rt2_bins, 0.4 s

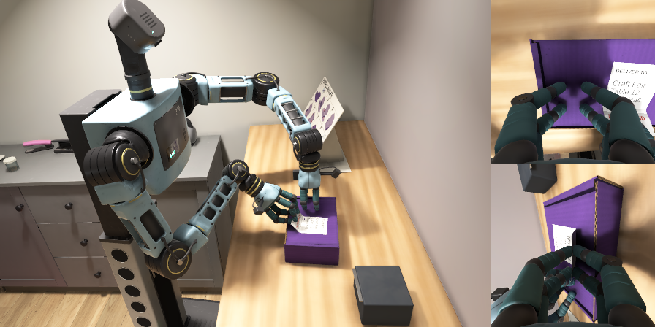R 439 11 943, 76 -4 -64, -64 4 -77, 0, tips 18 -5 129, 19 6 130, -19 4 130, -19 -7 129. L 485 92 931, 4 -1 -100, 1 -100 1, 20, tips 19 19 130, 19 -18 129, -19 -17 129, -19 18 129. Base. Camera 526 -848 1643, -21 84 -51, 98 19 -9

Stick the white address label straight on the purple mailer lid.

0 126 128 126 128 128 128 255 128 128 128 128 128 128 128 128 128 128 128 128 128 128 128 128 128 128 190 128 128 128 128 128 128 128 128 128 128 128 128 128 128 128
